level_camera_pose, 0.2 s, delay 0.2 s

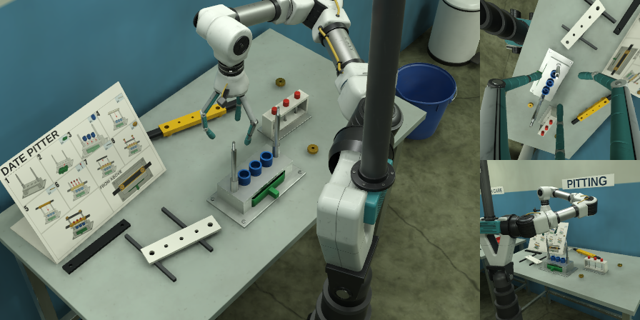R -21 1229 1231, 0 100 0, -71 0 70, 89, tips 0 -51 199, 44 25 200, -44 25 199. Base. Camera 1503, 0 74 68, 100 0 0
R495807558500600500429500570089t500500500i500500500m500500500 B500500500

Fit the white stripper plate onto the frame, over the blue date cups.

R478819540500600500438500578090t500499500i501501500m499501500
